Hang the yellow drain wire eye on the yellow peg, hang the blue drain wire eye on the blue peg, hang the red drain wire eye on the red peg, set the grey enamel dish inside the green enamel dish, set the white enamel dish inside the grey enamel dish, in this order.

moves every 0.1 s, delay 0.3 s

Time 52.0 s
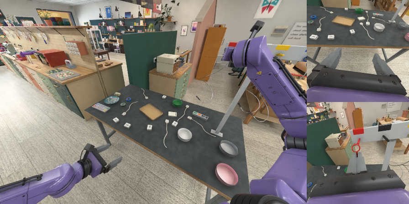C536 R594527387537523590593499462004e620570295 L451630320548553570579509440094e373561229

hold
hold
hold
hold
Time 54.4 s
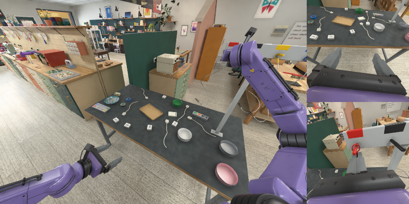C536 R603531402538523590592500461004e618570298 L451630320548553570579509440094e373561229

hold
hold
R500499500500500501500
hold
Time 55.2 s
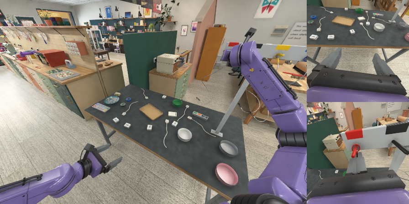C536 R603532404537523590592500461004e618570298 L451630320548553570579509440094e373561229

R500500500
hold
hold
hold
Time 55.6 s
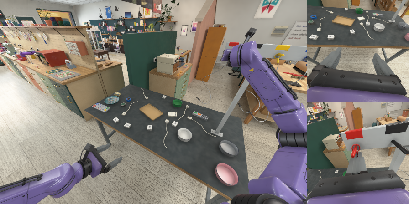C536 R604532404537523590592500461004e618570298 L451630320548553570579509440094e373561229

hold
hold
hold
hold
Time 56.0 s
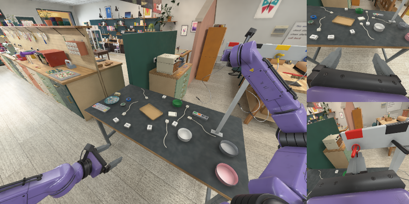C536 R604532404537523590592500461004e618570298 L451630320548553570579509440094e373561229

hold
hold
hold
R500500500500500500522
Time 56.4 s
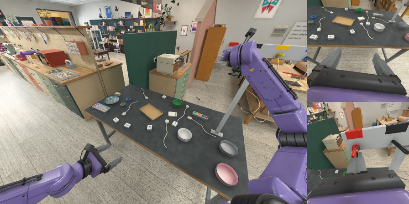C536 R604532404537523590592500461004e618570298 L451630320548553570579509440094e373561229

hold
hold
hold
R498499496
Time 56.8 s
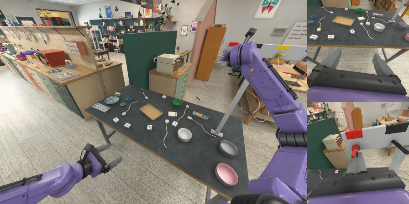C536 R604532404537523590592500461019e618570298 L451630320548553570579509440094e373561229

R494499487
R489499475
R485498464
R482502455498500500500
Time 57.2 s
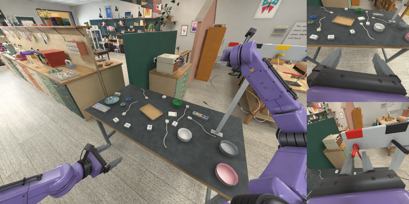C536 R603532403537523590592500461026e618570298 L451630320548553570579509440094e373561229

R482511450494501502500
R486525451490502503500
R494541459488502504500
R503554470488502504500
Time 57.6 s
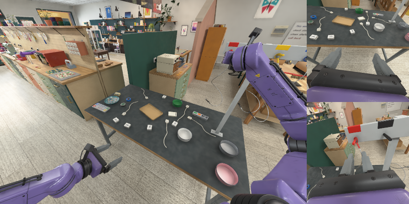C536 R598532390537524590592500462026e621571293 L451630320548553570579509440094e373561229

R510561479488503504500
R513563486488503504500
R514564490488502504500e508506469
R515564493488502504500e506505470
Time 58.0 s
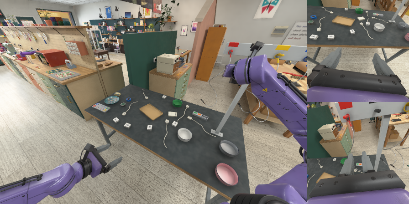C536 R596547376538537585591499459026e626573284 L451630320548553570579509440094e373561229

R516564494488502504500e505504474
R516563494488502504500e505504477
R516563494488502504500e503503480
R516563494488502504500
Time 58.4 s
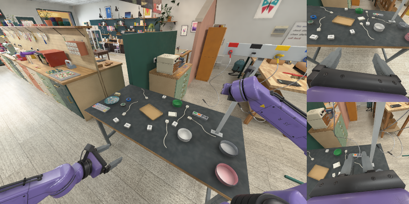C536 R602571372539550577590497457026e629577272 L451631320548553570579509440094e373562229

R516562493488502504500
R516562493489502504500
R516562493489502504500
R516562494489501504500
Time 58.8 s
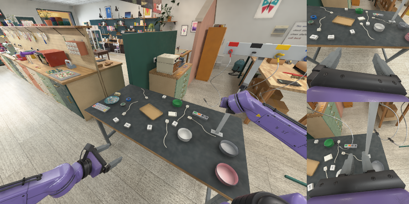C536 R607593370538563568589494455026e631577265 L451630320548553570579509440094e373561229

R516562494489501504500
R516562493489502504500e500498502
R515562493489502504500
R515562493489502504500
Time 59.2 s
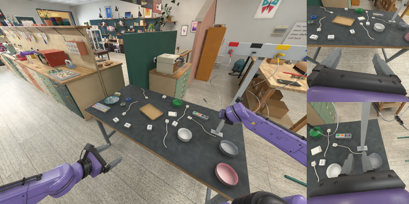C536 R613616368536574557589492454026e631579262 L451630320548553570579509440094e373561229

R515562493489501504500
R515560493489501504500
R515559494489501503500
R514554494490502503500
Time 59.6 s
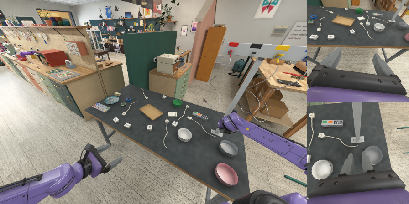C536 R619640366534583545588490453026e631579264 L451631320548553570579509440094e373562229

R512547495492502503500
R509534496494501502500
R504518497
R501506498
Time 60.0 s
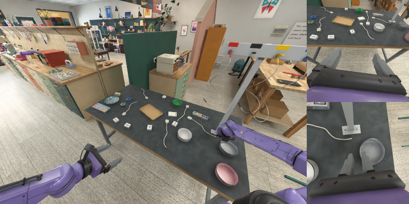C536 R625661364531589533587487453026e630580270 L451631320548553570579509440094e373562229

hold
hold
hold
R504509503
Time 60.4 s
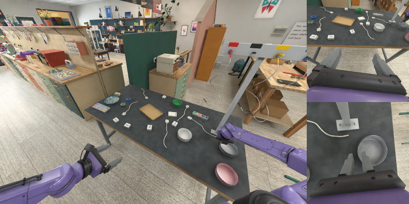C536 R626668363530591529587486454026e629580274 L451631320548553570579509440094e373562229

R507518506
R507524506
R504524504500500501500
R501521501
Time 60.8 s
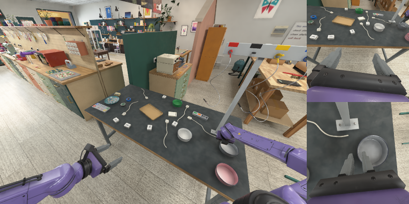C536 R627670363530591529587486453026e629580275 L451631320548553570579509440094e373562229

R500516500
R499509500
R500504500
hold
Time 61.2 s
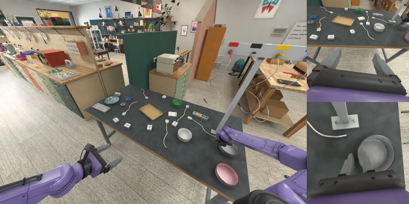C536 R628678365529591529587487453026e627581280 L451631320548553570579509440094e373561228

hold
R500500500500500500474
hold
hold
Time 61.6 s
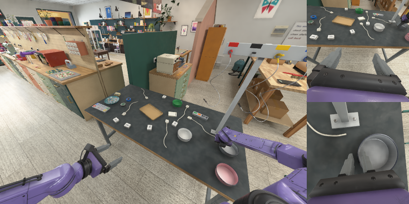C536 R628680365529591529587487453026e627581282 L451631320548553570579509440094e373562229

hold
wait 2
R500491500
R499481500
R492470503500497500500
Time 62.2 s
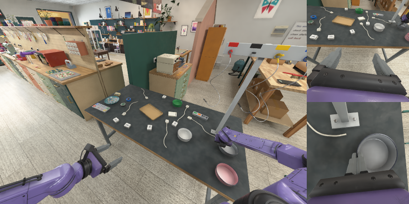C536 R629680365529591529587487453005e627581282 L451631320548553570579509440094e373562229

R483466506500494500500
R469469513499491500500
R457474519499489500500
R449480523499487500500
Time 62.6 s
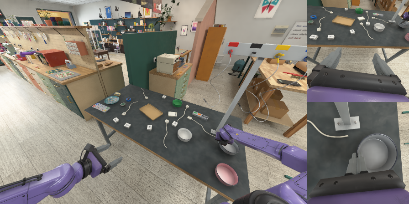C536 R627673365528591530588487455004e627581278 L451631320548553570579509440094e373561229

R446483525499487500500
R446484526500487500500
R446485526500487500500
R447486527500487500500
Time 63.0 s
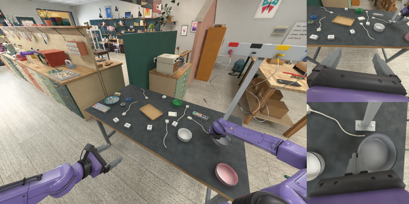C536 R614664371524592532593487466004e627581281 L451631320548553570579509440094e373562229

R448486528500488500500
R449486529501488500500e479498533
R449487529501488500500e477499531
R450488528501488500500e475500530
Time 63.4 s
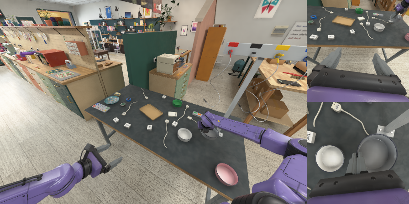C536 R592659381518592535598487484004e622579292 L451631320548553570579509440094e373561229

R451488527501489500500e474499530
R457489524501490500500
R465491520501492500500
R479494512
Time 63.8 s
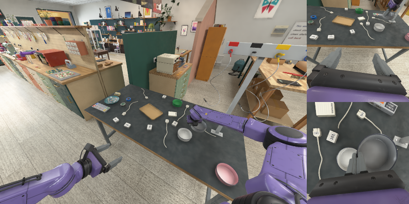C536 R573654392513592538599487499004e614578304 L451630320548553570579509440094e373561228

hold
hold
hold
R500499499500499499500
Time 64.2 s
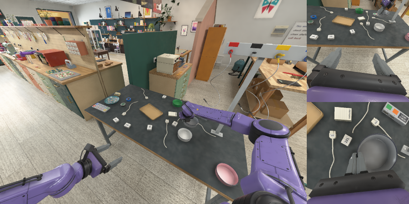C536 R562651398509591540599487507004e606578312 L451631320548553570579509440094e374561228

hold
R500500500
hold
B503500502
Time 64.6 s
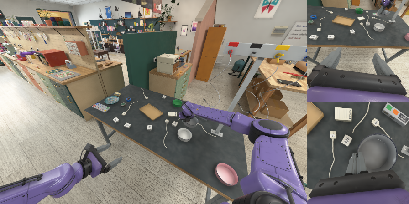C536 R561651398509591540599487508004e606578312 L451630320548553570579509440094e373561229

B510500504
B517500508
B524500511
B530500515
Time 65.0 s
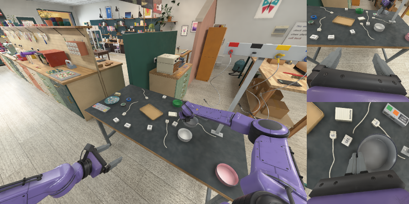C536 R561651399509591540599487508004e605578312 L451630321548553571579509440094e373561229

B537501518
B543501521
R498499501 B549501523
B554501524
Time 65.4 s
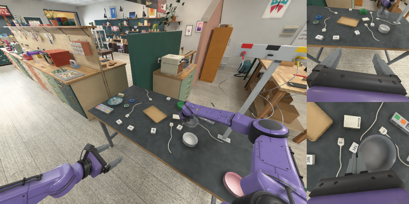C536 R561651398509591540599487508004e605578312 L451630320548553570579509440094e373561229

B558502528
B562502529
B566502530
B569502531
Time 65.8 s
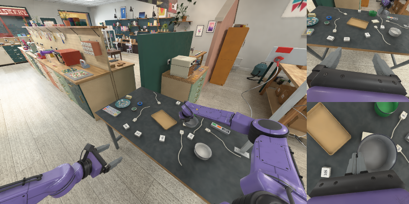C536 R561651398509591540599487508004e607578309 L451630320548553570579509440094e374561227

L499500500 B572502534
R499500500 B574502534
B574502535
B574503536
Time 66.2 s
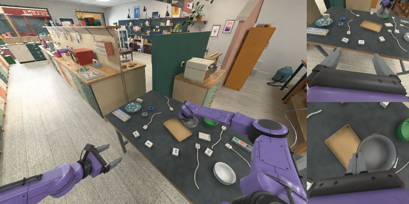C536 R561651398509591540599487508004e607578308 L451630320548553570579509440094e374561227

B574503535
B574502533
B572502532
B569502533
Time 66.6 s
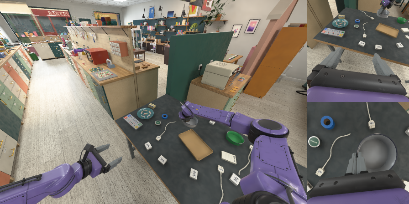C536 R561652398509591540599487508004e608578307 L450630320548553570579509440094e375561226

B566502532
B562502529
B558502527
B554502524
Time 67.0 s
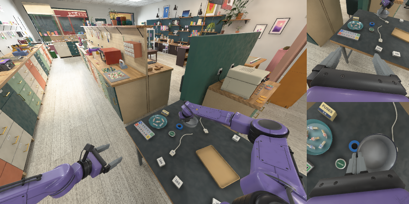C536 R561652398509591540599487508004e607578307 L451630320548553570579508440094e374561226

B549501522
B542501519
R501498498 B536501516
R502497497 L501499498 B530501514
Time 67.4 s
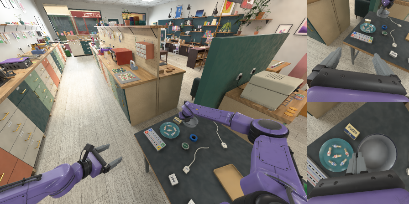C536 R561652398509591540599486508004e607578309 L451630320548553570579508440094e374561227

B524501510
R501499499 B517501507
B509501504
B503501500
